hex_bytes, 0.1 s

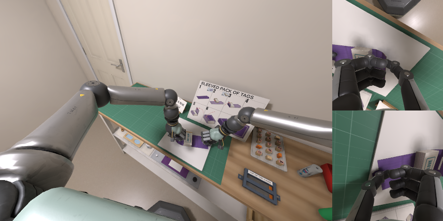R 257 647 361, -37 93 6, -91 -38 15, 0, tips 0 0 145, 23 11 108, 0 12 109, -23 11 108. L 55 607 372, 14 99 -2, -98 14 17, 0, tips 0 -1 145, 23 -11 108, 0 -12 109, -23 -11 108. Base. Camera 672, 0 70 71, 100 0 0

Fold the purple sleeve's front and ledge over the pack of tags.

800800800800800800FE28008008008008008008008008008008008007FC7C37E27F18027FFFFF800800800800800800800800800800800800800800800
